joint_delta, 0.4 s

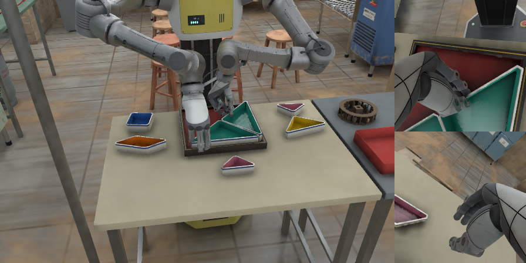R joints 83 46 -86 85 -115 61 -113, 688 -109 127, -12 1 -99, 99 -2 -12, 32, tips 15 26 134, 26 75 135, 7 75 135, -11 43 71. L joints 51 31 -71 129 63 -93 -34, 418 30 49, 34 31 -89, 62 64 46, 0, tips 17 -40 134, 27 -56 136, 7 -57 135, -11 -47 60. Torso joints 744. Base. Camera 1535 -212 746, -82 9 -56, 13 99 -4

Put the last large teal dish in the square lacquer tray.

R504451502457498506504500t500500500r500500500 L498501500499499501502502t500501500i500499500m500499500r500501500 B500500500
